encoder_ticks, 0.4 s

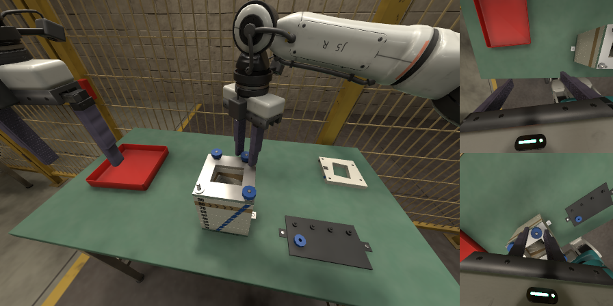R joints 109 16 -89 85 -73 98 -59, 456 -35 204, 0 -1 -100, -78 -63 0, 40. L joints 129 62 -98 109 -63 109 -131, 373 300 266, 0 0 -100, -1 -100 0, 128. Torso joints 345. Base. Head 1 41. Camera 154 2 472, 76 1 -65, 2 -100 0
3283,2228,1037,3011,1221,3162,1379,40,3511,2751,937,3285,1326,3287,562,128,345,0,0,2048,2060,2513

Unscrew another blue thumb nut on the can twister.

3328,2228,976,3012,1266,3119,1973,40,3510,2751,937,3285,1326,3286,563,128,345,0,0,2048,2060,2513
